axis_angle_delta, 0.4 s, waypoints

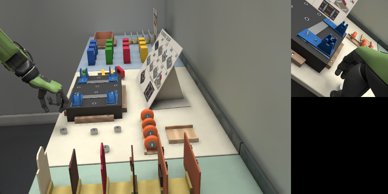R 224 -534 77, -3 0 -100, 60 -80 -2, 34, tips 15 22 124, 23 71 125, 6 72 125, -10 40 66. Base. Camera -508 -1368 566, 79 47 -39, 51 -86 -3

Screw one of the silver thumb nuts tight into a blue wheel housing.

position: -1.7 -5.5 -1.4; rotation: 0.17 0.14 0.97 6.9; gripper: 3.4; thumb: 0.0 0.0 0.0; middle: 0.0 0.0 0.0; ring: 0.0 0.0 0.0
base: 0.0 0.0 0.0
